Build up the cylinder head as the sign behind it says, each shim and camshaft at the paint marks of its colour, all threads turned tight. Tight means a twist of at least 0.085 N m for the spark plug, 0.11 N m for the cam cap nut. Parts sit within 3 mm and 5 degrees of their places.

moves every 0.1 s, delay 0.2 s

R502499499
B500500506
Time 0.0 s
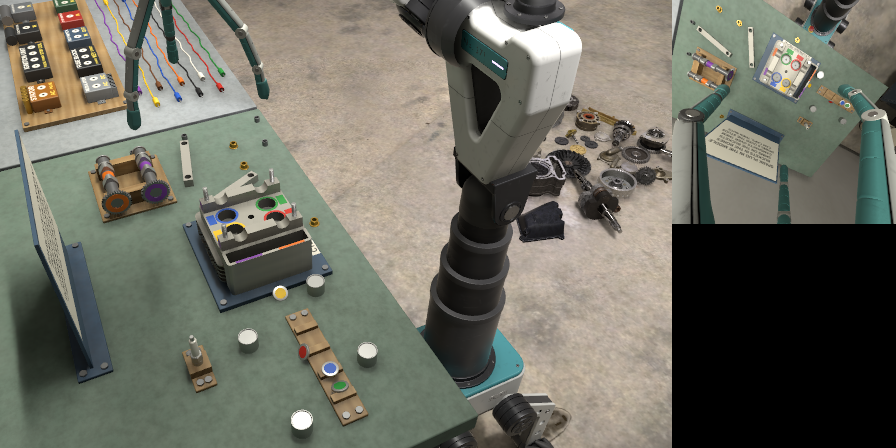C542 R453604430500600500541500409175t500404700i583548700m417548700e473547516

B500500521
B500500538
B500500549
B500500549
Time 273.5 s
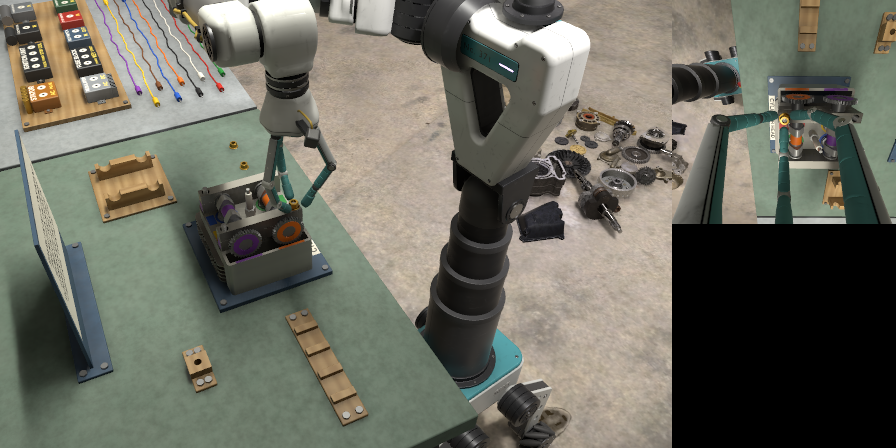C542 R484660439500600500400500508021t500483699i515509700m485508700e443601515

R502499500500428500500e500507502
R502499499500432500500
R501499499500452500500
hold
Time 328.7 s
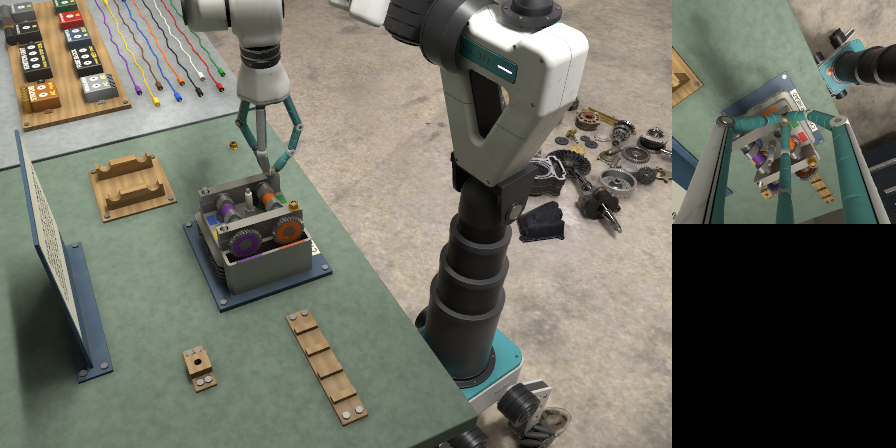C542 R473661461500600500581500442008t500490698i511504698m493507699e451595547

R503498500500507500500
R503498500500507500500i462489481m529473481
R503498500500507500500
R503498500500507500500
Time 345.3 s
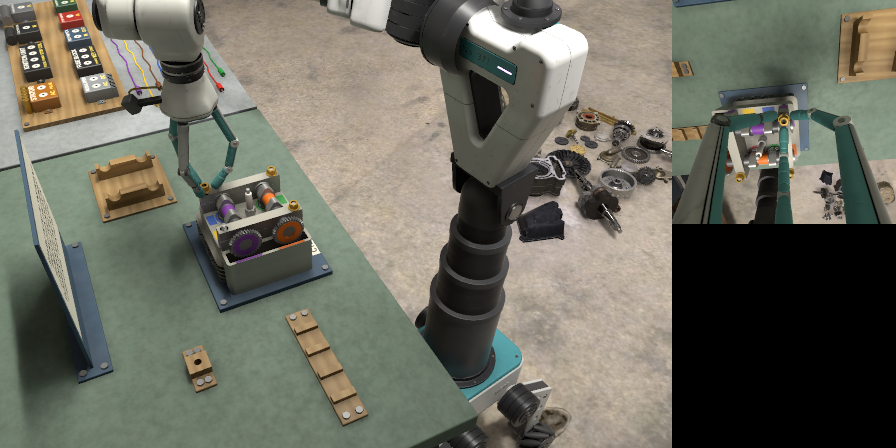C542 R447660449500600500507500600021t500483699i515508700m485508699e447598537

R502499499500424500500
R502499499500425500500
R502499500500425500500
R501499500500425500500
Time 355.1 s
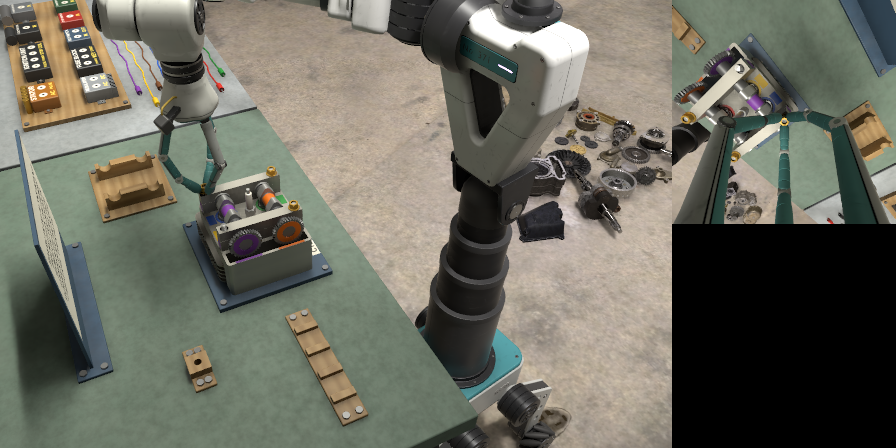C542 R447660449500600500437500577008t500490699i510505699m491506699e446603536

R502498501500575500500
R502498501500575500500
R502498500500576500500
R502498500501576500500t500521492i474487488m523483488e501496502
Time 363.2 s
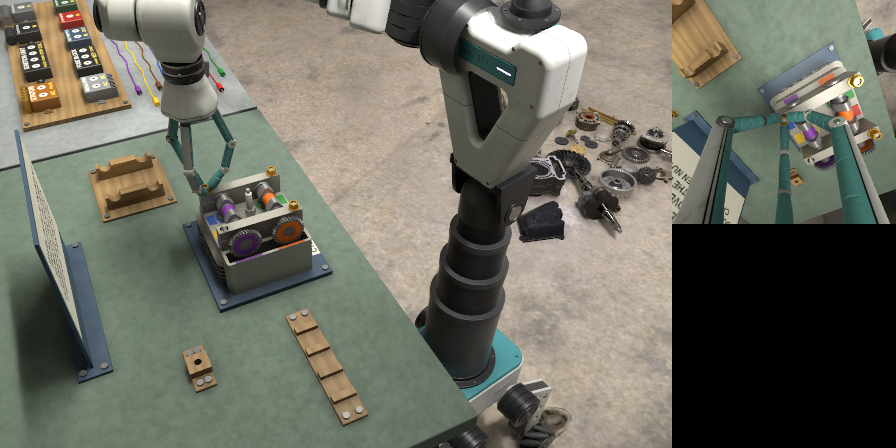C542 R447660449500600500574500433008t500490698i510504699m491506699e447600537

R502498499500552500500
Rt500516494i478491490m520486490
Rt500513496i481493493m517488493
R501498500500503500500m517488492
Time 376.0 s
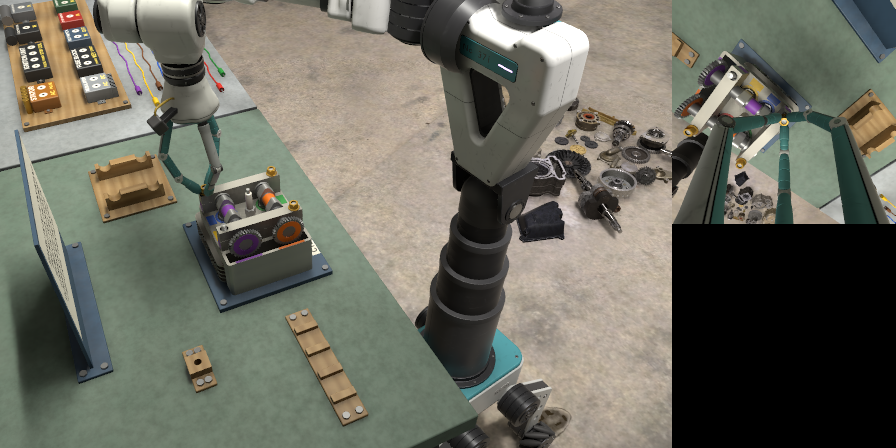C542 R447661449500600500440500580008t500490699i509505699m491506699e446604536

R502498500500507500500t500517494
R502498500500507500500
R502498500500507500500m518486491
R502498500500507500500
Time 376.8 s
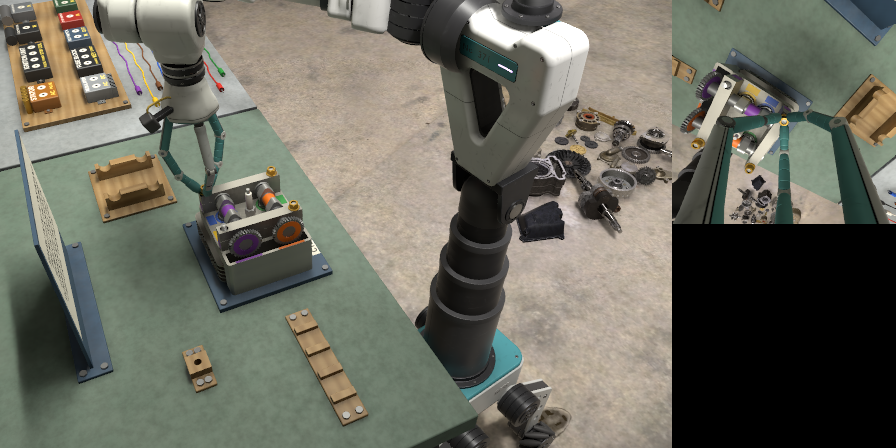C542 R447661449500600500453500588008t500490699i509505699m491506699e446603536

R501498500500503500500
hold
hold
hold
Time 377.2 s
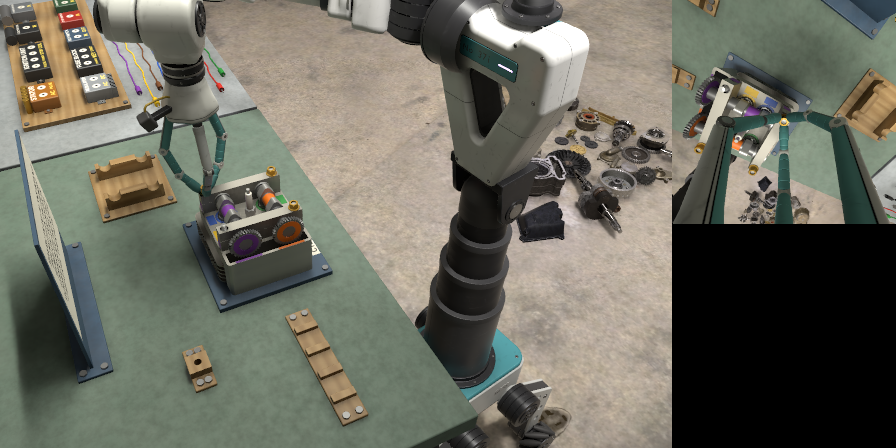C542 R447661449500600500458500591008t500489699i509505699m491505699e446603536

hold
Rt500513495i486493494m513490494
Rt500504498i495497498m505496498
Rt500499500i501500500m499500500
Rt500499500i501501500m499501500
Rt500499500i501501500m498501500
Rt500498500i502501500m498501500
Rt500497500i502501500m498501500
Ri502501500
Rt500498500i502501500m499501500
Ri502501500m499501500
Rt500499500m499501500
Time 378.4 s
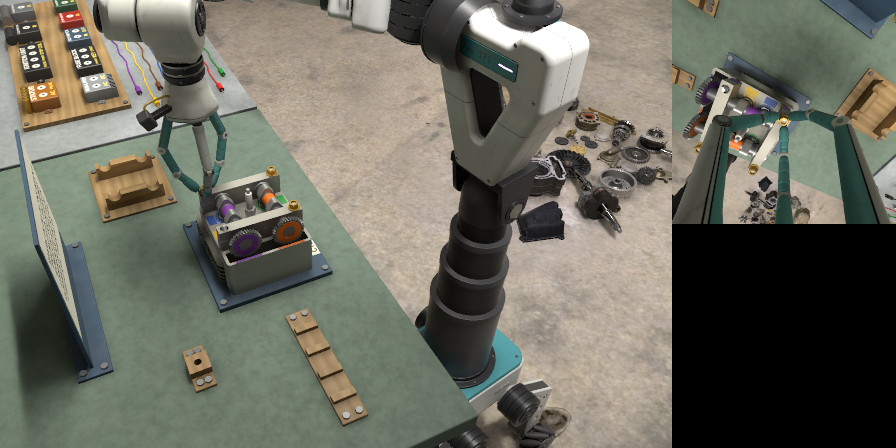C542 R446661449500600500459500591018t500484699i513507699m487508699e446603536

Ri501501500
Rm499500500
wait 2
Rt500504500i497498500m504498500
hold
Rt500504500i497498500
Rt500503500i497498500m503498500
Rt500512496i485492494m515491494
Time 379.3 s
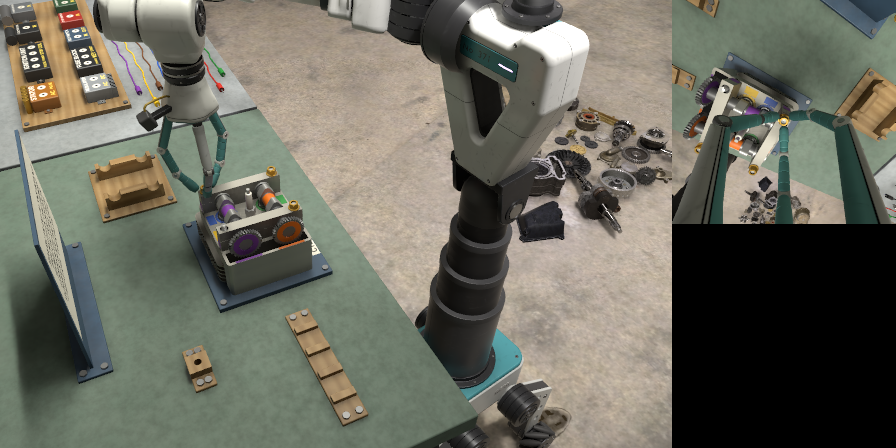C542 R447661449500600500459500591015t500486699i513507699m488507699e446603536

Rt500525489i469482484m531482484
hold
Rt500524489i470483484m532482483
R502498500500509500500t500523490i471483485m530482484
R502498500500525500500t500522491i472483485
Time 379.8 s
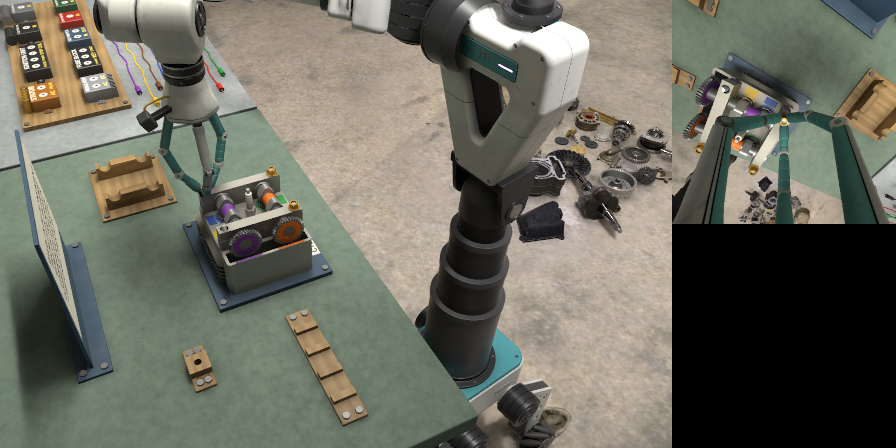C542 R447661449500600500459500591008t500490698i509505698m491506699e446603536

R501498500500536500500
R501498500500537500500
R501498500500532500500
R501498500500528500500
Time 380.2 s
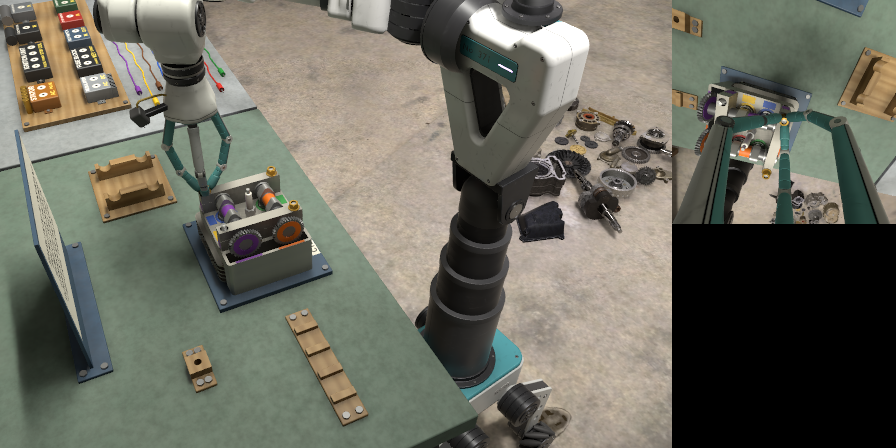C542 R447661449500600500485500599008t500490698i509504698m492506699e446603536

R501498500500526500500i471485485m528481484e501497503
R501498500500524500500
R502498500500521501500
R502498500500517501500t500523490i469484484m530480483
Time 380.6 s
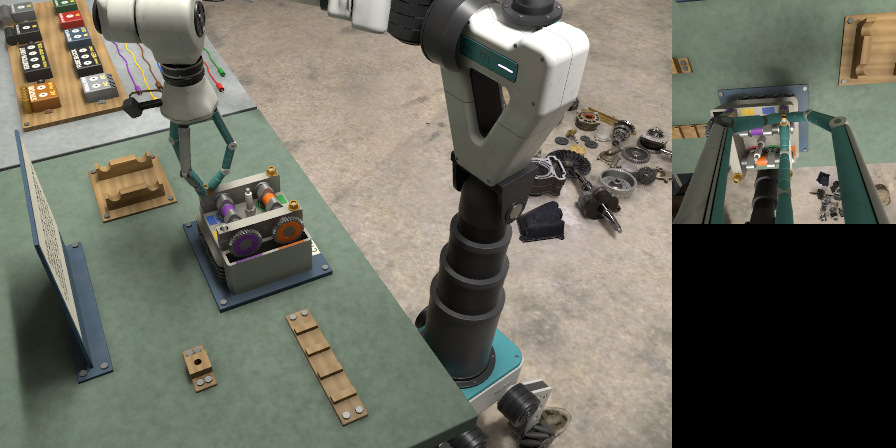C542 R447661449500600500519500598008t500490698i509505698m491506698e446603536

R502498500500513500500
R501498500500510500500
R501498500500508500500i468484483
R502498500500507500500
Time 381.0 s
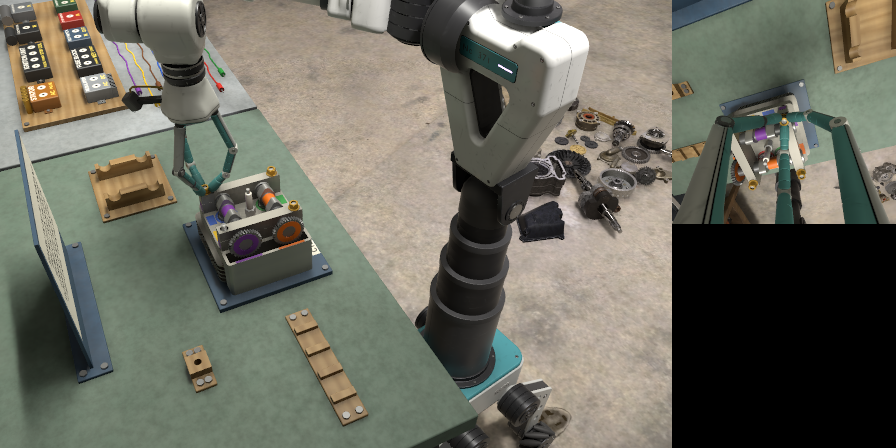C542 R447661449500600500536500593008t500490698i509505698m491506698e446602536

R502498500500507500500
R502498500500507500500
R502498500500507500500m531479482
R502498500500507500500
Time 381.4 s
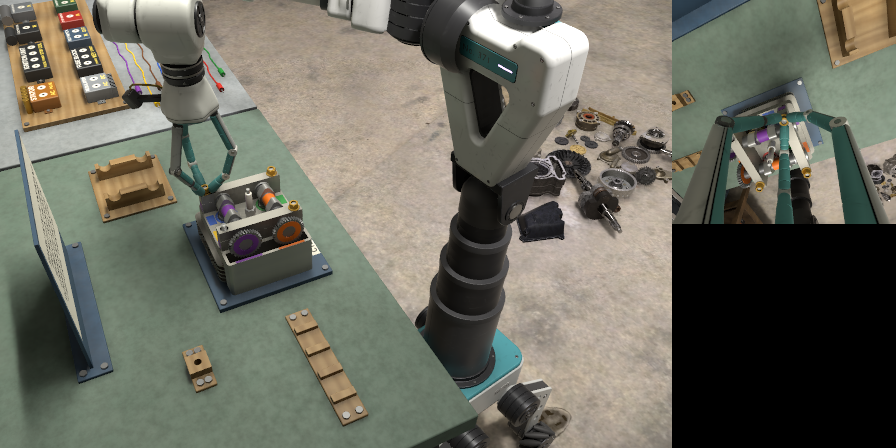C542 R447661449500600500545500589008t500490698i509505698m491506698e446602536

R502498500500507500500
R502498500500506501500
R502498500500506501500
R501498500500507500500
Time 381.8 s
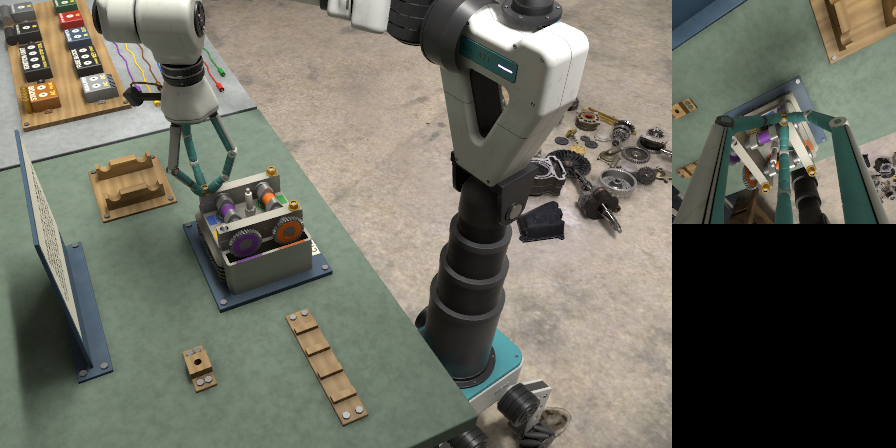C542 R447661449500600500552500585008t500490698i509505698m491506698e446602536

R501498500500507500500
R501498500500507500500
R502498500500507500500
R502498500500507500500
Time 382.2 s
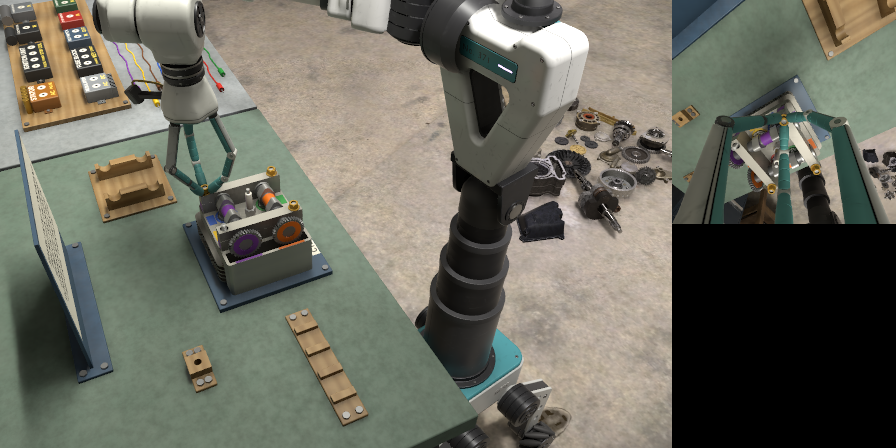C542 R447661449500600500559500581008t500490698i509505698m491506698e446602536

R502498500500507500500
R502498500500507501500
R502498500500507501500
R502498500500507500500
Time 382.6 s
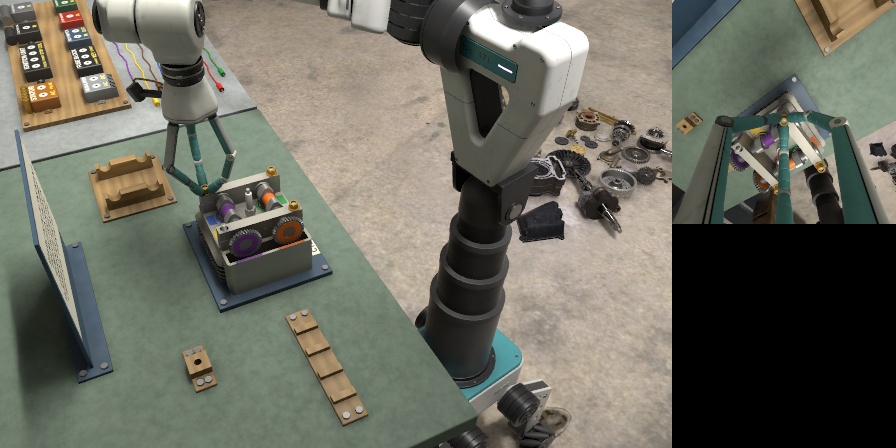C542 R447661449500600500566500575008t500490698i509505698m491505698e446602536

R501498500500505500500
hold
hold
hold
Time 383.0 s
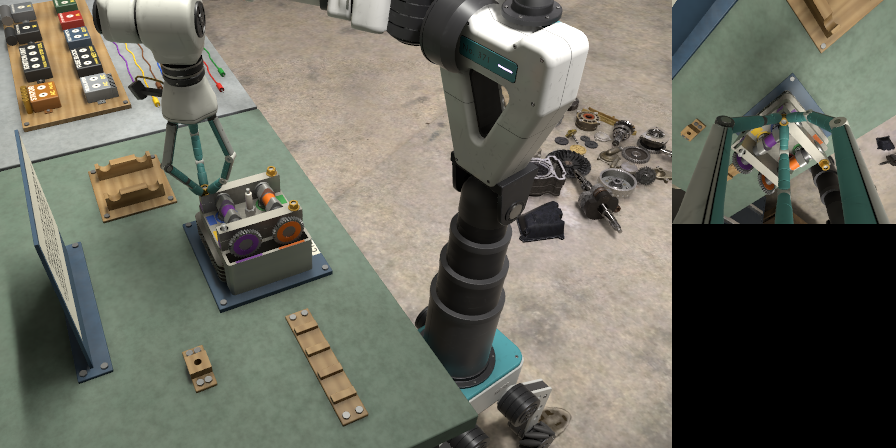C542 R447661449500600500571500571008t500490698i509505698m491505698e446602536

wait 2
Rt500512496i483491493m517489493
Rt500499500i500500501m500500501
Ri501500500m499500500
Rt500499500i501501500m499501500
Rt500499500i501501499m499501499
R502499499t500498499i501501499
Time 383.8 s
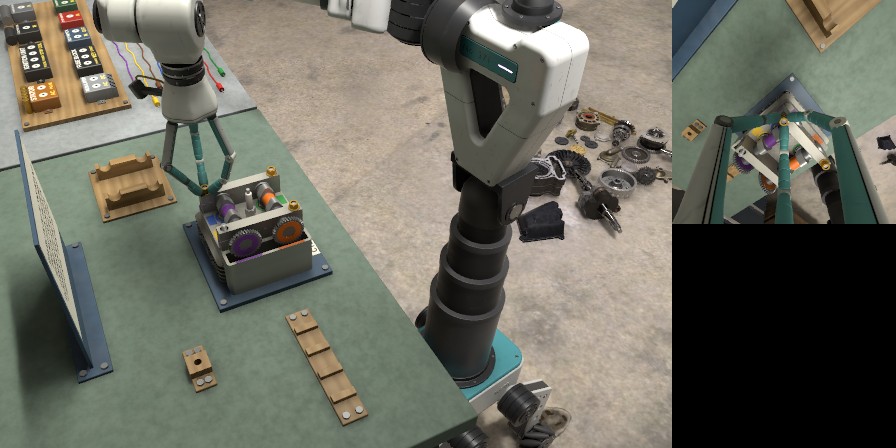C542 R447661449500600500571500570012t500488698i511506699m489507699e446602536

Rm499500499
Rt500500499
Rt500500501i502501501m498501500
Rt500498502i503501501m498501501
Rt500497502m498501501
Ri502501501
hold
Rt500499500m499500500
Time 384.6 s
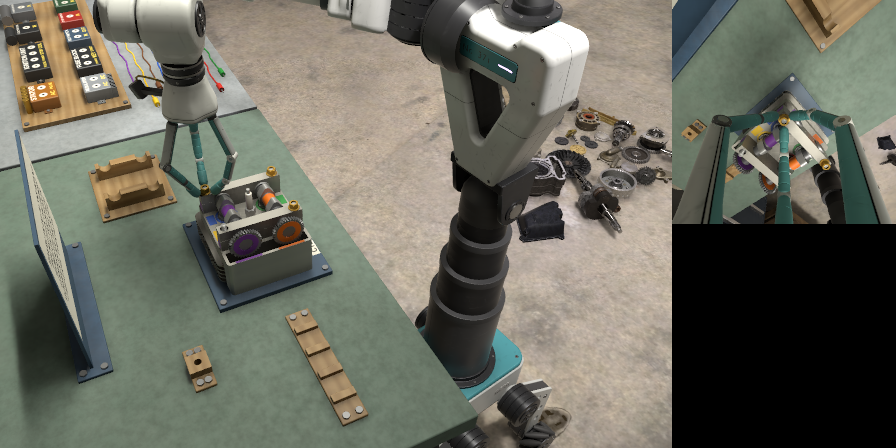C542 R447661449500600500571500570020t500484699i515508699m486508699e446602536

Rt500503500i498499500m502499500
Rt500505500i495498500m504498500
hold
Rt500501500i499500500m500499500
Rt500511496i487492495m513492495
Rt500522490i473484486m527484486
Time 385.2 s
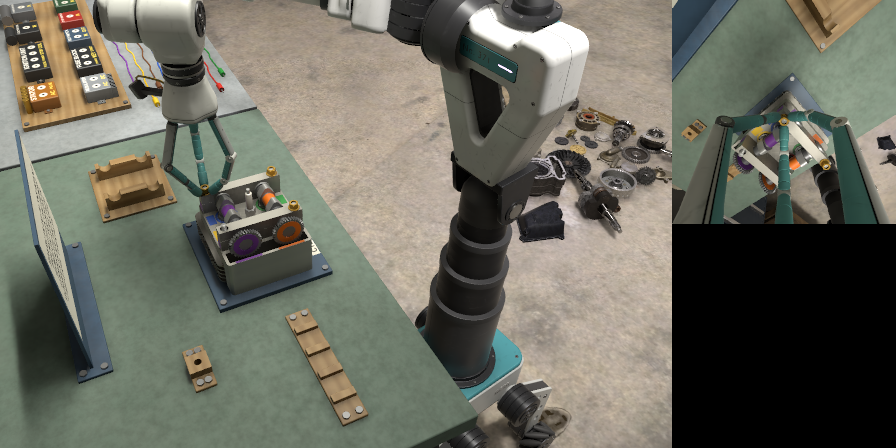C542 R447661449500600500571500570011t500488699i510506699m489506699e446602536

R501499500500501500500t500531485i462478478m538478478
R501498500500503500500t500529487i464479480m536480480
R502498500500504500500t500530487i462478478m538478478
R502498500500506500500t500531486i460476476m540476476
R502498500499506500500i460477476
R502498500499507500500t500530486m539477477
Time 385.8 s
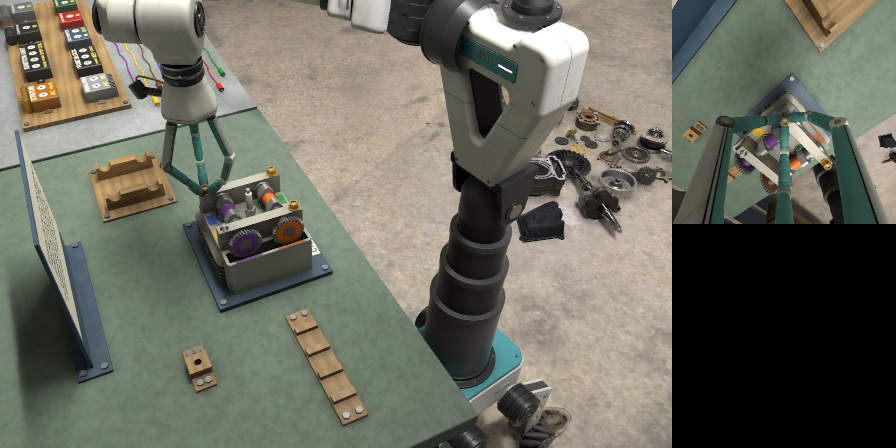C542 R446661449500600500572500569007t500491698i509506699m491506698e446602536

R502498500500507501500i461478477m538477477
R502498500500507501500
R502498500500506500500
R502498500500506500500i460477476m539476476
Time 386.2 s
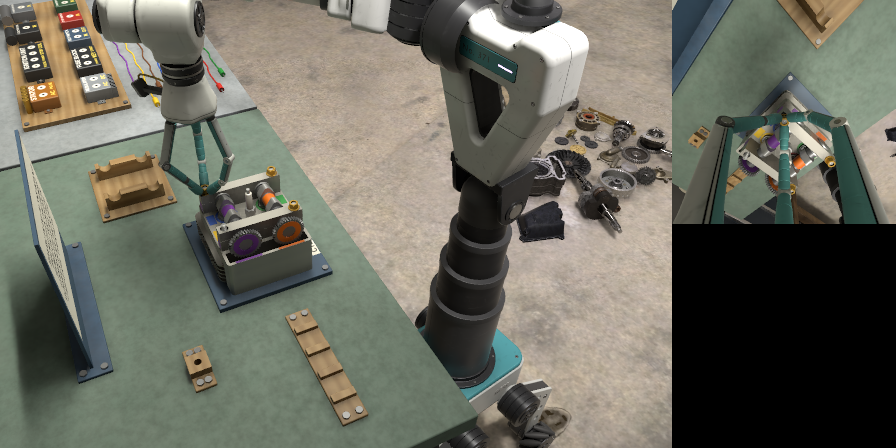C542 R447661449500600500578500563007t500491698i509506698m491506698e446603536

R501498500500506500500
R502498500500507500500
R502498500500507500500
R502498500500507500500e501498503
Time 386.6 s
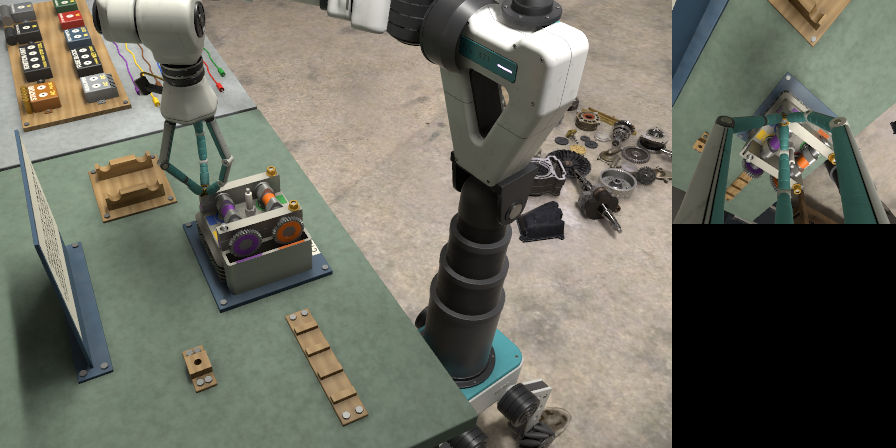C542 R447661449500600500582500557007t500491698i509505698m491505698e446603536

R502498500500507501500
R502498500500506501500
R502498500499506500500
R501498500500506500500
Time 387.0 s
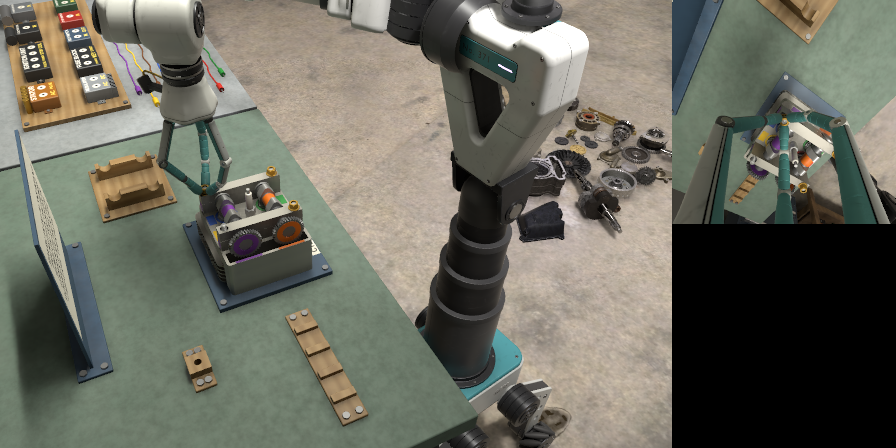C542 R447661449500600500587500550007t500491698i509505698m491505698e446602536

R501498500500507500500
R502498500500507500500
R502498500500506501500
R502498500500504501500
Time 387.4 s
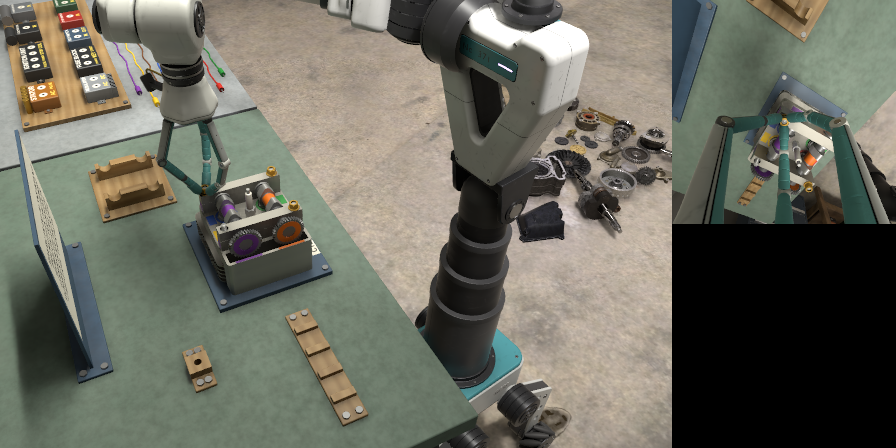C542 R446661449500600500590500543007t500491698i509506698m491505698e446602536

hold
R502498500500501500500
hold
hold
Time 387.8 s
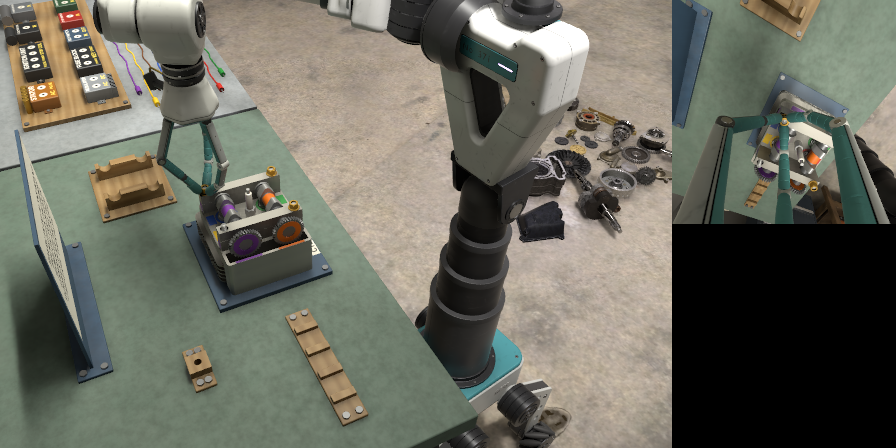C542 R446661449500600500592500538007t500491698i509506698m491505698e446602536

Rt500523490i468483483m531482483
Rt500508498i489494496m511493496
Rt500499500i501500500m499500500
Rt500499500i501501500m499501500
Rt500499500i502501500m499501500
Rt500499500m499501500
Ri501501500m499501500
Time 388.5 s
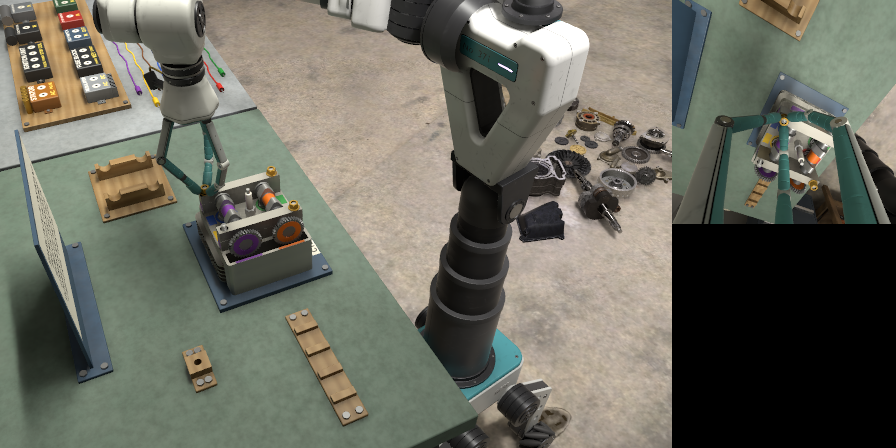C542 R447661449500600500593500538012t500488698i511507699m489507699e446602536

Rt500499499
hold
hold
Rt500499501i502501500m499501500
Rt500498501m498501500
Rt500497501i502501500
hold
Rt500498501m499500501
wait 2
R501499499500498500500
R501499499500496500500
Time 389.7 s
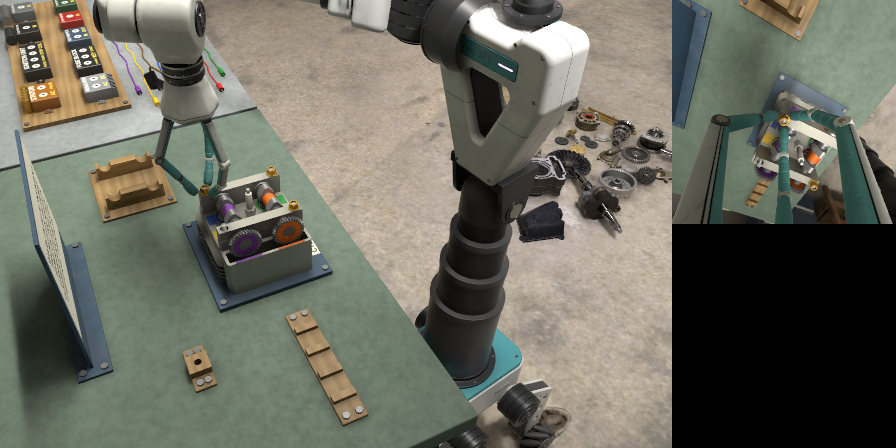C542 R447661449500600500593500538021t500483700i514509699m485508700e446602536

R501499500500495500500
R502499500500494500500
R502498500500492500500
R502498500500490500500
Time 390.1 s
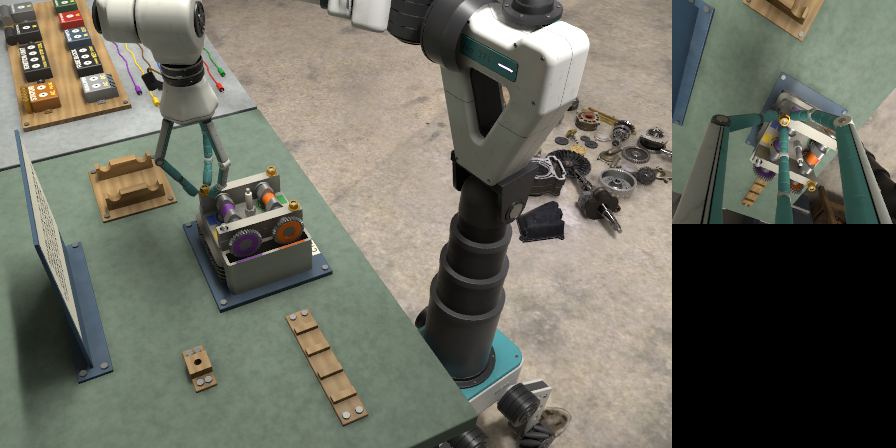C542 R446661449500600500591500542021t500483700i514509699m485508700e446602536

R501499500500492501500
R501499500
hold
hold
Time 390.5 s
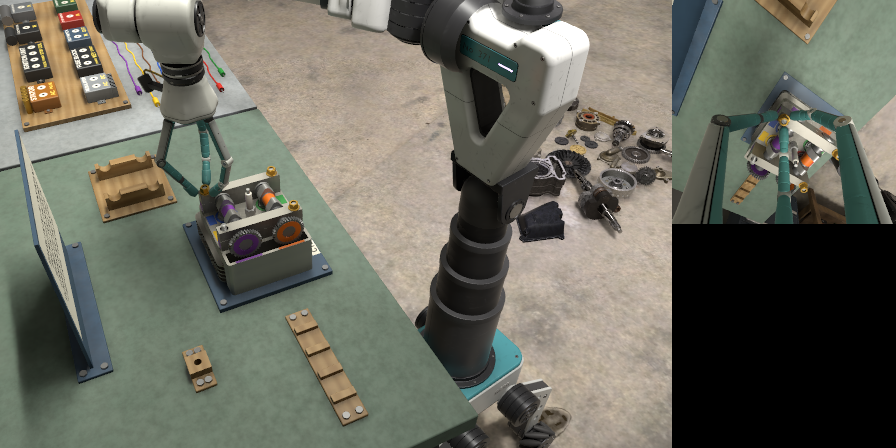C542 R446661449500600500586500550021t500483700i514509699m485508700e446602536

Rt500503500i499499501m503498500
Rt500505500i497498501m505497500
R502499499t500505500m505497500
Rt500501499i499499499m502499499
Rt500506497i492495496m510495495
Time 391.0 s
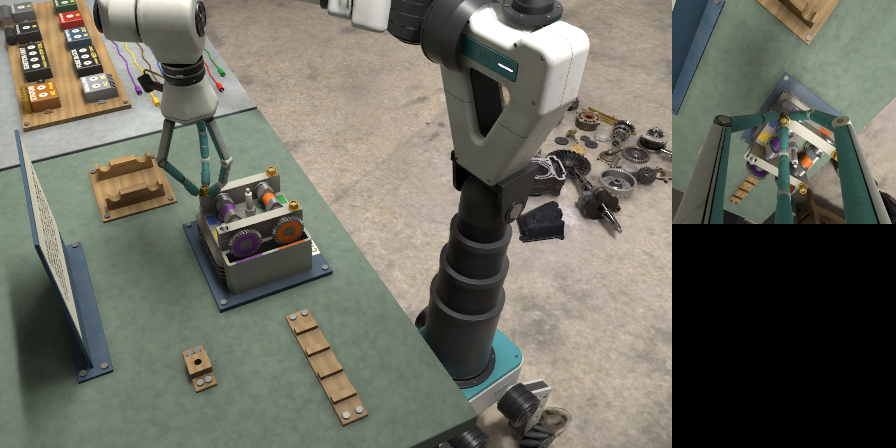C542 R446661449499600500586500551017t500485700i513508700m487507700e446602536

Ri491495496m510495495
R501499500500501500500t500508498i489494496m512494496
R501498500500509500500t500508498i489493496m512493496
R502498500500517500500t500509497i488493495m514492495
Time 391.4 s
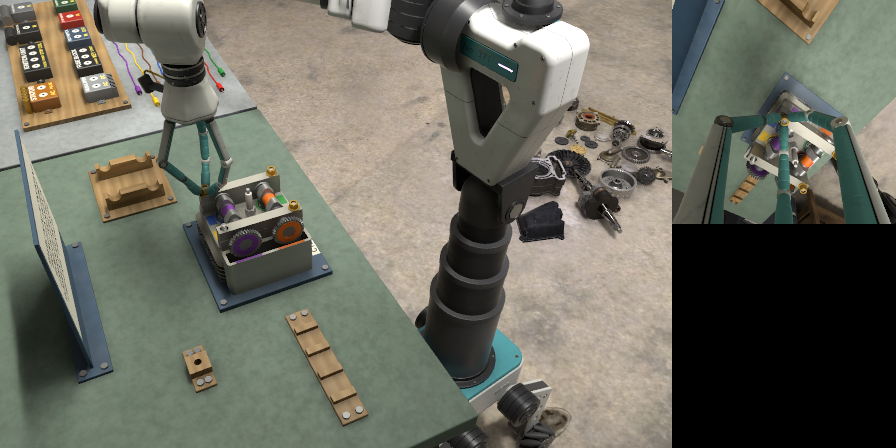C542 R447661449499600500586500551010t500489698i510506699m490505699e446602536

R502498500500522500500t500509497i486492495m515491494
R502498500500524500500t500511496i485492494m516490493
R501498500500522500500t500512496i483492493m517489492
R501498500500518500500t500513495i481492492m518489492e501497503
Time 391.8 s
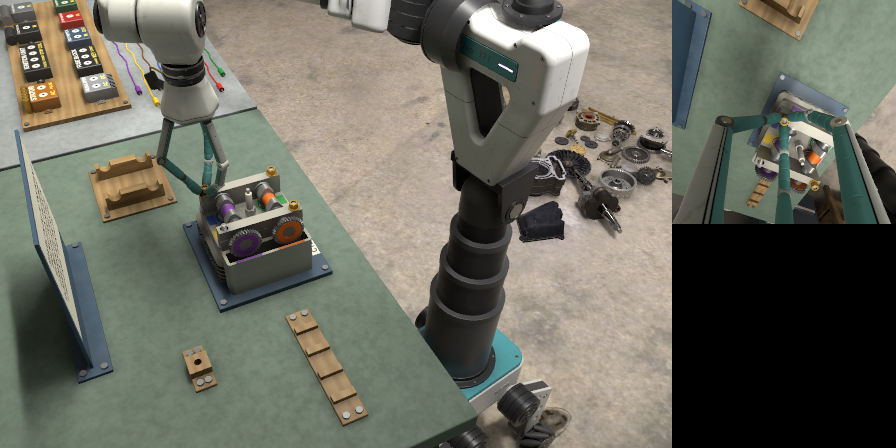C542 R447661449500600500593500537009t500489698i510505699m491506699e446602536

R502498500500514500500t500514495i480491492m519488491
R502498500500511500500t500515494i479490491m520487490
R502498500500509500500t500515494i477489490m522486489
R502498500500507500500t500517494i476489490m523485489
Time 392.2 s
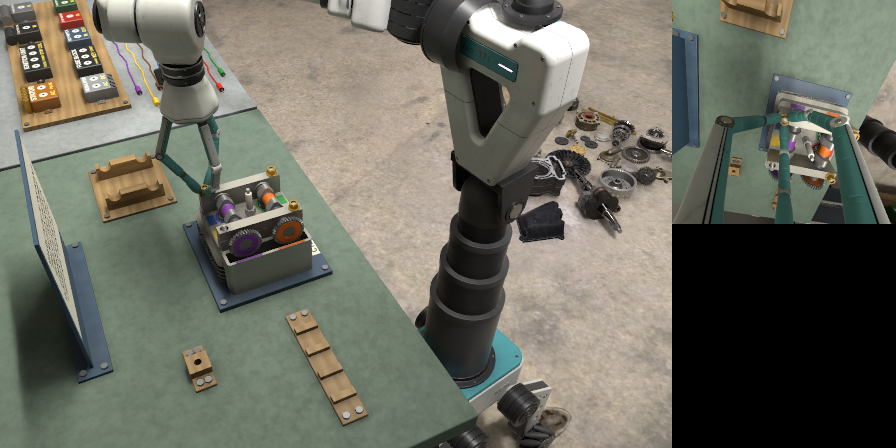C542 R447661449500600500599500514008t500490698i510505699m491506699e446601536

R502498500500507500500t500518493i475488488m524484488
R502498500500507500500i474487488m525483487
R502498500500507500500t500520492i472487487m527483486
R502498500500507500500i471486486m528482485
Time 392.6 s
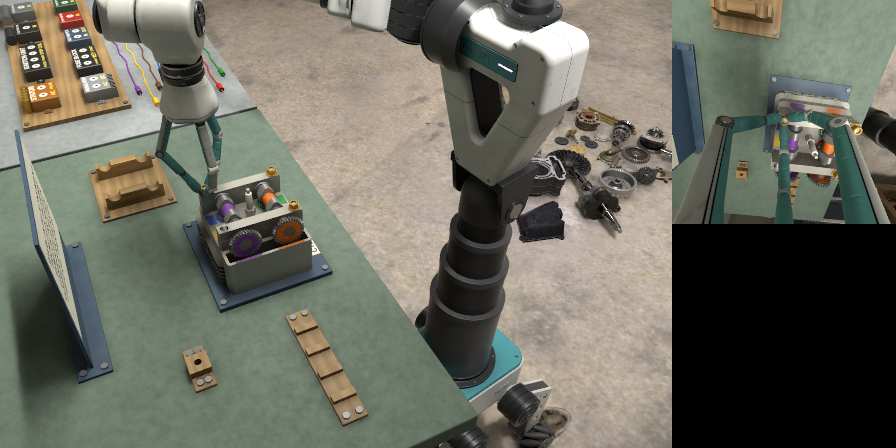C542 R447661449500600500600500504008t500490698i510505698m491505699e446601536

R502498499500507501500
R502498499500507501500
R502498499500507500500
R502498499500507500500
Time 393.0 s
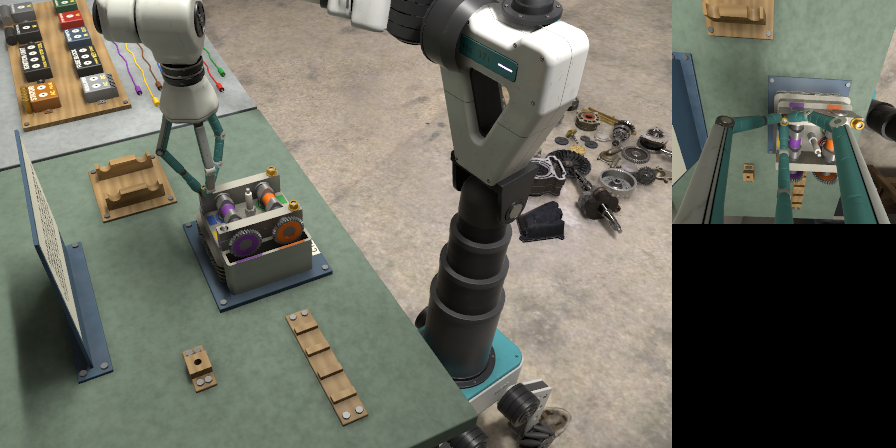C542 R447661449500600500600500496008t500490698i509505698m491505699e447601536

R502498500500507500500
R502498500500506500500
R502498500500507500500
R502498499500507500500
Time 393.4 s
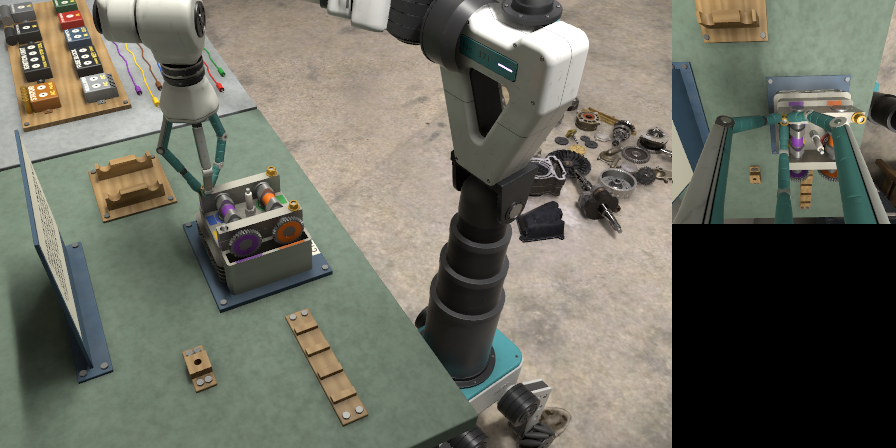C542 R447661449500600500599500489008t500490698i510505698m491505699e446601536

R502498499500507500500
R502498499500507500500
R502498500500507500500
R502498500500506501500
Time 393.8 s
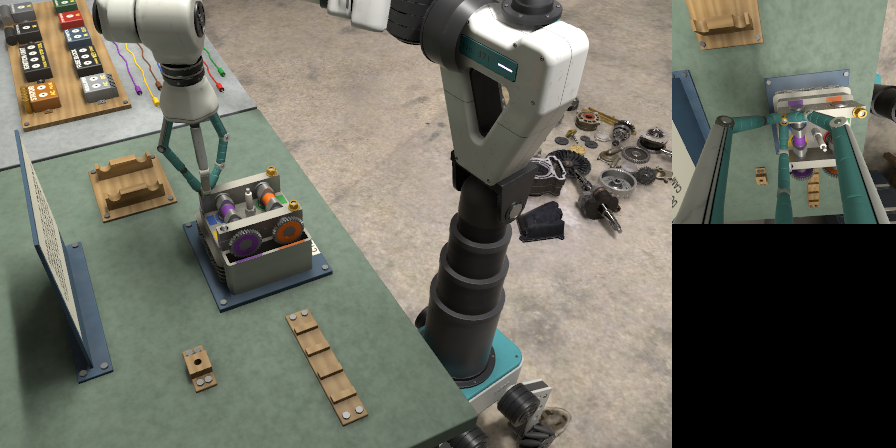C542 R447661449500600500598500480008t500490698i510505698m491505699e446601536

R502498500500505501500
hold
R502498499500501500500
hold
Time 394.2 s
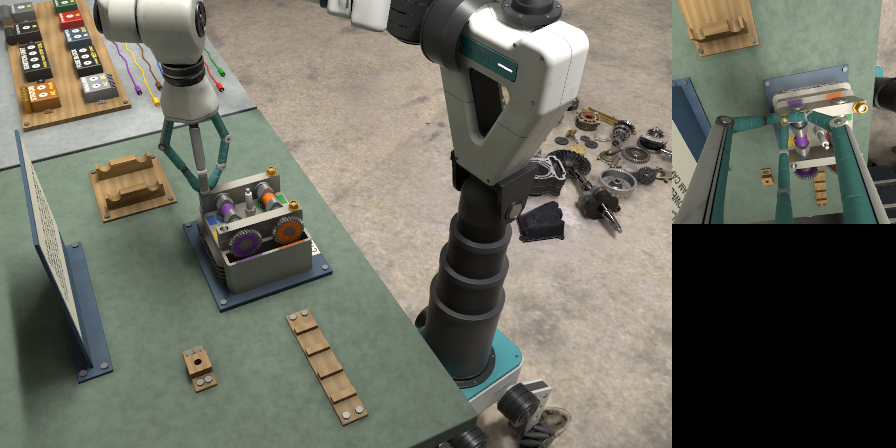C542 R447661449500600500597500474008t500490698i510505698m491505699e446601536

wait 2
Rt500516494i478490490m521487490
Rt500505498i492497497m507495497
Rt500499500i501500500m499500500
Rt500499500i501501500m499501500
Rt500499500i501501500m498501500
Rt500498500i501501500m498501500
R501499500i501501500
hold
Ri501501500m498501500
